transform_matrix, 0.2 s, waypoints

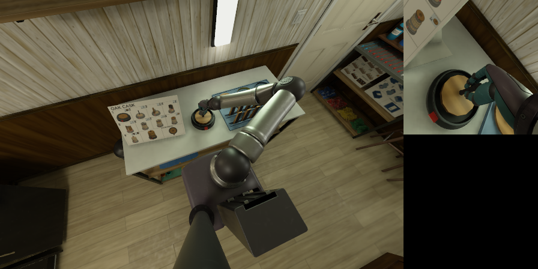R 531 -76 104, 0 0 -100, 95 31 0, 6, tips 15 34 124, 24 53 125, 6 57 125, -10 43 56, -22 42 51. Base. Camera 0 131 919, 41 -15 -90, -35 -94 0
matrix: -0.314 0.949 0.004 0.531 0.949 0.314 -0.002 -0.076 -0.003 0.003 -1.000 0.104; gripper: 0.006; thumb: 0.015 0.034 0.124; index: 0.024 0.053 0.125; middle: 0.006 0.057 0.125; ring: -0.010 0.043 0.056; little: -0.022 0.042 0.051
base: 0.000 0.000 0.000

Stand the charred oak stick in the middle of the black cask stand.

matrix: -0.314 0.949 0.003 0.532 0.949 0.314 -0.002 -0.076 -0.003 0.003 -1.000 0.098; gripper: 0.000; thumb: 0.016 0.046 0.121; index: 0.023 0.048 0.124; middle: 0.005 0.050 0.122; little: -0.021 0.041 0.051
